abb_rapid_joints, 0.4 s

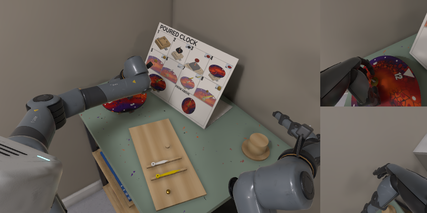R joints 36 24 -33 120 -5 -73 138, 636 -27 353, 67 73 -16, 70 -69 -21, 96, tips 17 -13 122, 29 106 123, 6 107 125, -18 107 121. L joints 33 66 -37 69 40 -94 112, 542 632 52, 1 0 -100, 30 -95 0, 18, tips 17 -23 108, 26 -70 109, 6 -44 75, -13 -40 67. Torso joints 681. Camera 129 -144 783, 46 57 -68, 77 -63 -1
T_ROB_R: MoveAbsJ [35.7,23.8,-32.7,119.8,-5.4,-73.0,137.7], vmax, fine, tool0;
T_ROB_R: g_MoveTo 96.0;
T_ROB_R: Set_thumb [16.8,-12.6,122.0];
T_ROB_R: Set_index [29.1,106.0,123.5];
T_ROB_R: Set_middle [5.6,106.9,124.6];
T_ROB_R: Set_ring [-18.0,106.8,121.1];
T_ROB_L: MoveAbsJ [32.8,66.2,-36.8,69.4,40.2,-94.0,112.4], vmax, fine, tool0;
T_ROB_L: g_MoveTo 17.9;
T_ROB_L: Set_thumb [16.7,-22.7,107.7];
T_ROB_L: Set_index [26.1,-70.0,109.0];
T_ROB_L: Set_middle [5.6,-44.1,74.6];
T_ROB_L: Set_ring [-13.1,-39.9,66.6];
Set_torso [680.9];

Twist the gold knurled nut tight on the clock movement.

T_ROB_R: MoveAbsJ [35.9,23.8,-32.6,120.0,-5.2,-73.3,137.6], vmax, fine, tool0;
T_ROB_L: MoveAbsJ [41.4,60.3,-40.3,57.0,42.1,-101.8,121.7], vmax, fine, tool0;
T_ROB_L: g_MoveTo 18.3;
T_ROB_L: Set_thumb [16.7,-21.7,107.8];
T_ROB_L: Set_index [25.6,-70.1,108.9];
T_ROB_L: Set_middle [5.6,-44.1,74.1];
T_ROB_L: Set_ring [-13.1,-39.9,66.7];
Set_torso [679.3];
